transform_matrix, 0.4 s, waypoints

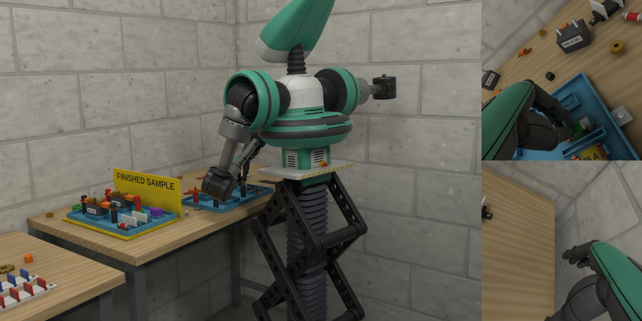R 417 -372 192, 0 0 -100, 98 -18 0, 96, tips 15 -12 123, 21 106 124, 4 106 125, -13 107 122, -28 104 102. L 344 -7 40, 1 0 -100, -97 -23 -1, 0, tips 15 -40 125, 24 -51 126, 6 -50 125, -10 -41 66, -21 -39 60. Base. Camera -1055 1123 502, 76 -62 -20, -63 -77 -3
right matrix: 0.175 0.985 -0.003 0.417 0.985 -0.175 -0.001 -0.372 -0.002 -0.002 -1.000 0.192; gripper: 0.096; thumb: 0.015 -0.012 0.123; index: 0.021 0.106 0.124; middle: 0.004 0.106 0.125; ring: -0.013 0.107 0.122; little: -0.028 0.104 0.102
left matrix: 0.231 -0.973 0.008 0.344 -0.973 -0.231 0.003 -0.007 -0.001 -0.009 -1.000 0.040; gripper: 0.000; thumb: 0.015 -0.040 0.125; index: 0.024 -0.051 0.126; middle: 0.006 -0.050 0.125; ring: -0.010 -0.041 0.066; little: -0.021 -0.039 0.060
base: 0.000 0.000 0.000

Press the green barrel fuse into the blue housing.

right matrix: 0.175 0.985 -0.003 0.417 0.985 -0.175 -0.001 -0.372 -0.002 -0.003 -1.000 0.192
left matrix: 0.230 -0.973 0.002 0.342 -0.973 -0.230 0.003 -0.008 -0.002 -0.003 -1.000 0.028; thumb: 0.016 -0.046 0.122; index: 0.023 -0.047 0.124; middle: 0.006 -0.047 0.124; ring: -0.010 -0.041 0.064; little: -0.021 -0.039 0.057
